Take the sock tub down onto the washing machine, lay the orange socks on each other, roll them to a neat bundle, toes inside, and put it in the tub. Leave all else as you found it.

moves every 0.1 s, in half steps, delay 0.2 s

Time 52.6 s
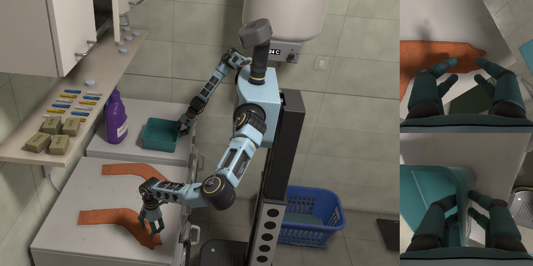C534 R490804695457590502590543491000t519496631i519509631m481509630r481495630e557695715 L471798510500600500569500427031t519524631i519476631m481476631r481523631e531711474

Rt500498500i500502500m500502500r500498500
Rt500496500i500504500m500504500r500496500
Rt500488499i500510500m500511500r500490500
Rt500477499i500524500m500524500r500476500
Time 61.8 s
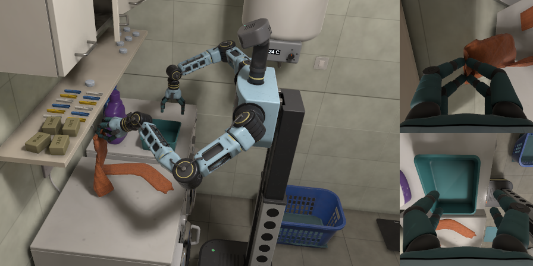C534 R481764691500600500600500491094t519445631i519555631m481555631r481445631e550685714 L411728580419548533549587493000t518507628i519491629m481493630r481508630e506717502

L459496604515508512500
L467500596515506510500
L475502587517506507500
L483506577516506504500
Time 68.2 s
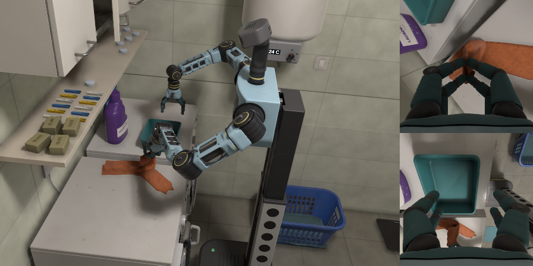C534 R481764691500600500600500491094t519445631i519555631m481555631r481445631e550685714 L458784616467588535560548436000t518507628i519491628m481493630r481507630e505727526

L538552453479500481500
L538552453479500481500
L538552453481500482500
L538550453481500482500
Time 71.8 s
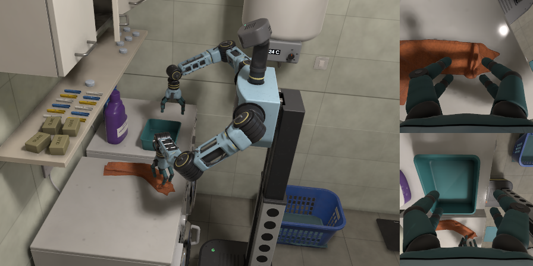C534 R481764691500600500600500491094t519445631i519555631m481555631r481445631e550685714 L475803595500600500568500427052t518535631i519466631m481466631r481534631e507728527

L502528501
L501520498
hold
L501504496
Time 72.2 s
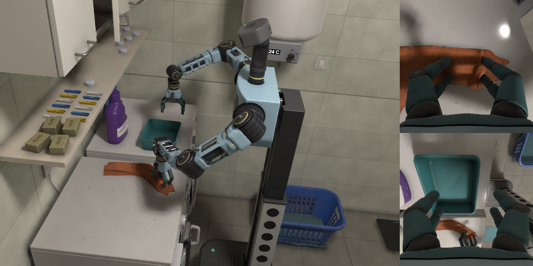C534 R481764691500600500600500491094t519445631i519555631m481555631r481445631e550685714 L475810597500600500568500427054t518535631i519465631m481465631r481535631e508730532

hold
Lm500499500
hold
Lt500495500i500505500m500505500r500495500
hold
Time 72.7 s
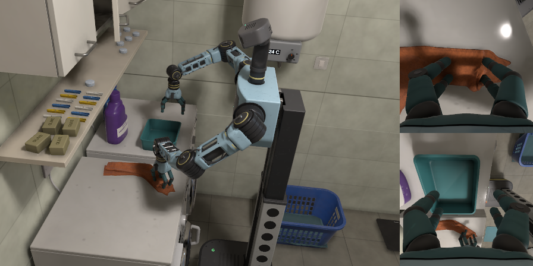C534 R481764691500600500600500491094t519445631i519555631m481555631r481445631e550685714 L475810597500600500568500427054t518535631i519465631m481466631r481535631e509730532

L501502498t500495500
Lt500495500i500505500m500505500r500495500
Lt500495500i500505500m500505500r500495500
Lt500495500m500505500
Lt500495500i500505500m500505500r500495500
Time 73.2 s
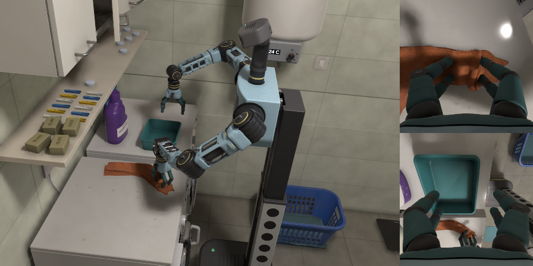C534 R481764691500600500600500491094t519445631i519555631m481555631r481445631e550685714 L474810597500600500568500427045t518530631i519469631m481469631r481530631e508730532

Lt500495500i500505500m500505500r500495500
Lt500495500m500505500
Lt500495500i500505500m500505500r500495500
Lt500495500i500505500m500505500r500495500
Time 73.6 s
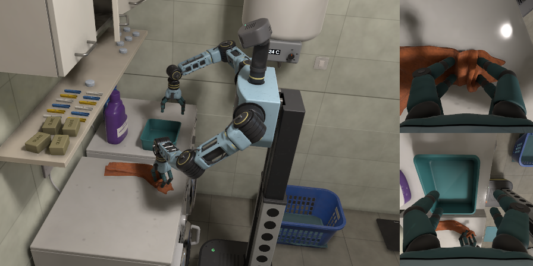C534 R481764691500600500600500491094t519445631i519555631m481555631r481445631e550685714 L474810597500600500568500427035t518524631i519473631m481473631r481525631e508730532

Lt500495500m500505500
Lt500495500i500504500m500501500r500495500
Lt500495500i500504500m500499500r500496500
Lt500495500i500504500r500496500
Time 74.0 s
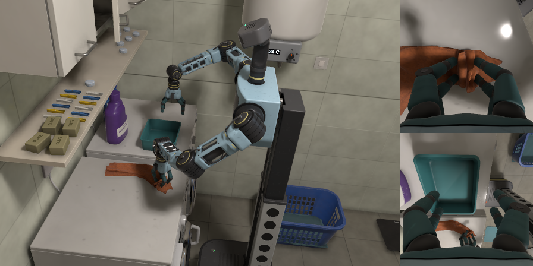C534 R481764691500600500600500491094t519445631i519555631m481555631r481445631e550685714 L474810597500600500568500427025t518519631i519478631m481478631r481520631e508730532

Lt500495500i500504500r500495500
Lt500495500i500504500
Lt500495500i500504500r500495500
Lt500495500i500501500r500495500
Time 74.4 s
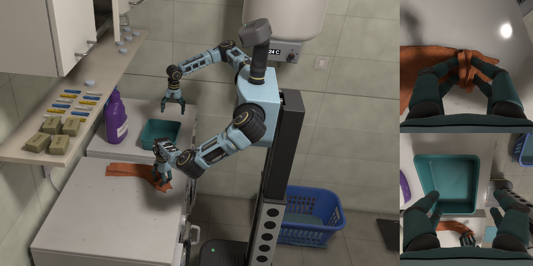C534 R481764691500600500600500491094t519445631i519555631m481555631r481445631e550685714 L474810597500600500568500427017t518514631i519480631m481478631r481517631e509730532

Lt500494500i500499500r500495500
Lt500494499r500495500
Lt500494499r500495500
Lt500494499r500495500
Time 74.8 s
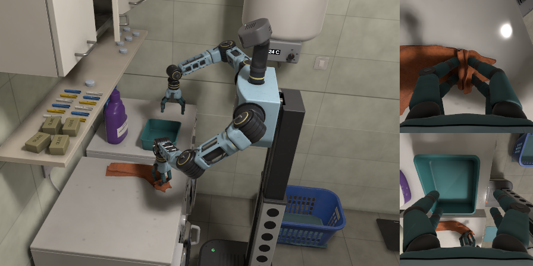C534 R481764691500600500600500491094t519445631i519555631m481555631r481445631e550685714 L474810597500600500568500427010t518508631i519482631m481478631r481511631e508730532

Lt500495500r500495500
Lr500495500
Lt500499499i500499500r500494499
Lt500494497i500508498m500507498r500492496
Lt500484490i500524490m500524491r500478486
Lt500475484i500537480m500537481r500468475
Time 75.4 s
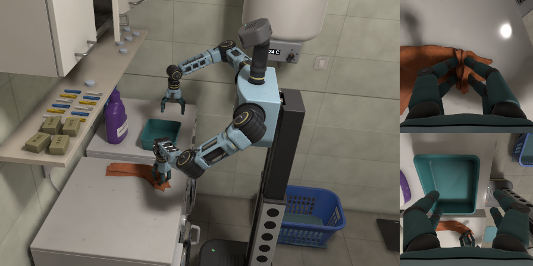C534 R481764691500600500600500491094t519445631i519555631m481555631r481445631e550685714 L475810597500600500568500427008t518503632i519479631m481477631r481503631e508730532

Lt501474481i500540475m500539477r500466471
Li500540476m500538478
L501502496
L501502498t500475482
L500502500
L499502502
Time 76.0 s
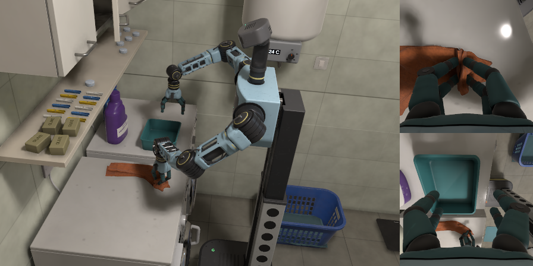C534 R481764691500600500600500491094t519445631i519555631m481555631r481445631e550685714 L474810597500600500568500427003t518500630i519481630m481481630r481501630e509730533

L497502501
L497502501
L497502501
L497502501
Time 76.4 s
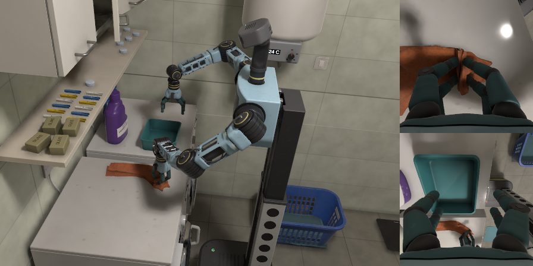C534 R481764691500600500600500491094t519445631i519555631m481555631r481445631e550685714 L474811597500600500568500427003t518500630i519481630m481481630r481501630e508730533

L497502501
L497502501
L497502501
L497500501
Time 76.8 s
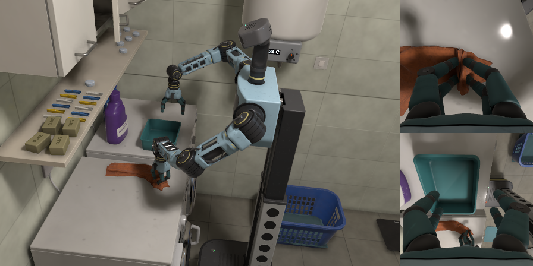C534 R481764691500600500600500491094t519445631i519555631m481555631r481445631e550685714 L473811598500600500568500427003t518500630i519481630m481481630r481501630e508730534

L499498502503500503500
L500492500509500510500
L501484498517500517500
L501476496525500523500
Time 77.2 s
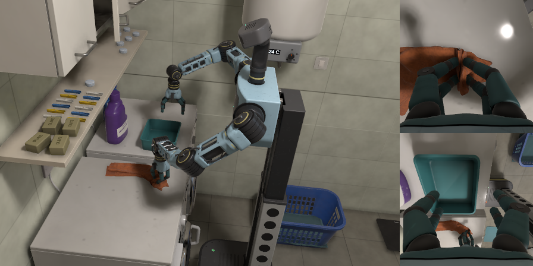C534 R481764691500600500600500491094t519445631i519555631m481555631r481445631e550685714 L473810599499600501568501427003t518500630i519481630m481481630r481501630e508730535

L503470497530500527500
L503468497533500530500
L503470497533500530500
L503474497533500530500e524504434
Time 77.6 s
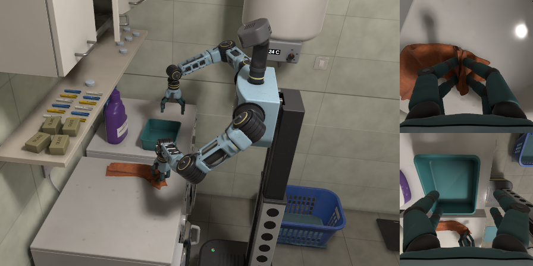C534 R481764691500600500600500491094t519445631i519555631m481555631r481445631e550685714 L472807599487598514567519428003t518500630i519481630m481480630r481501629e510731524

L503480497533500530500r500468473
L505484498533500530500
L505486498533500530500
L503486497533500530500
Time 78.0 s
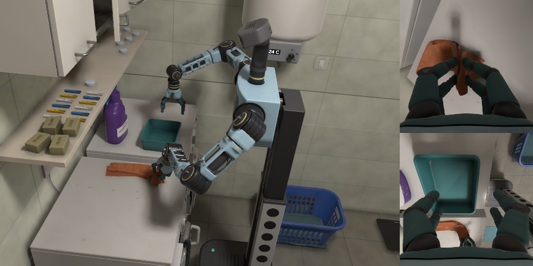C534 R481764691500600500600500491094t519445631i519555631m481555631r481445631e550685714 L472802599469589532561545434003t518499629i519480631m481480630r481500629e514732512

L505488493533500530500
L507494492530502527500m500539477
L514506486521502519500
L520516482513500511500
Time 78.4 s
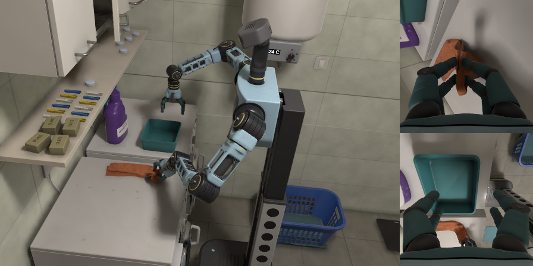C534 R481764691500600500600500491094t519445631i519555631m481555631r481445631e550685714 L472799600454574549551567446003t518498629i519479631m481479631r481499628e522735504

L523526475
L524528471r500470475
L526530472
L525530473
